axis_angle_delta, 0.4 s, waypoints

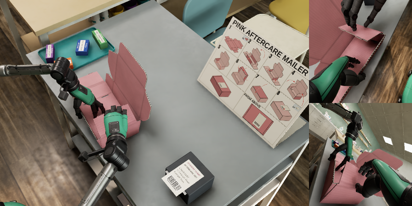R 628 -111 917, 36 46 -81, 34 74 58, 34, tips 13 28 122, 21 77 126, 4 76 125, -13 77 122, -28 79 109. L 566 38 858, -35 9 -93, -81 48 34, 59, tips 22 -47 123, 21 -106 124, -5 -137 115, -12 -106 122, -28 -104 102. Base. Camera 323 -758 1895, 38 50 -78, 80 -60 0

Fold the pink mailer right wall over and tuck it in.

right position: -0.7 0.5 -1.8; rotation: -0.37 -0.53 0.76 25.3; gripper: 6.7; thumb: 0.5 -3.4 0.1; index: 0.0 0.0 0.0; middle: 0.0 0.0 0.0; ring: 0.0 0.0 0.0; little: 0.0 0.1 0.0
left position: 0.1 0.1 -0.8; rotation: 0.30 0.95 -0.08 2.4; gripper: 5.8; thumb: 0.0 -0.1 0.0; index: 0.0 0.0 0.0; middle: 0.1 0.0 0.0; ring: 0.0 0.0 0.0
base: 0.0 0.0 0.0
